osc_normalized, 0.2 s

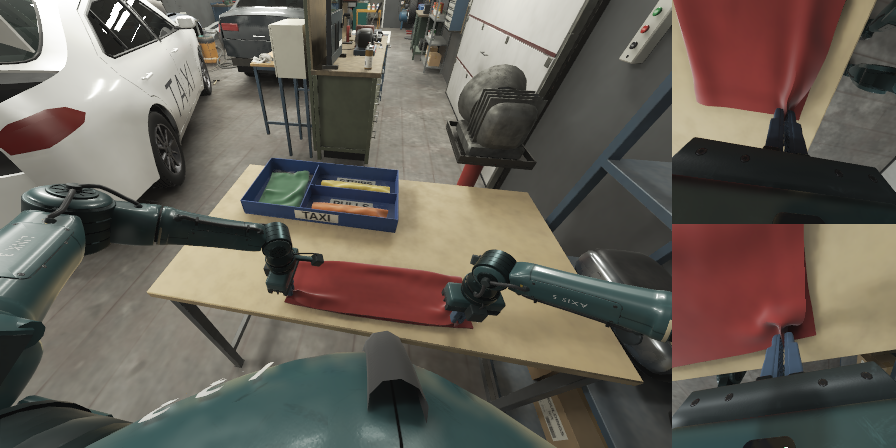R 423 -239 32, 0 -1 -100, 5 -100 1, 4. L 425 199 32, 1 0 -100, -100 0 -1, 4. Base. Head 10 45. Camera 109 14 629, 70 12 -71, 17 -98 0

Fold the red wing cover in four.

[0.004, 0.004, -0.010, 0.000, 0.004, 0.003, 0.96, 0.001, 0.000, -0.006, 0.000, 0.000, 0.000, 0.96, 0.000, 0.000, 0.000, 0.000, 0.000]
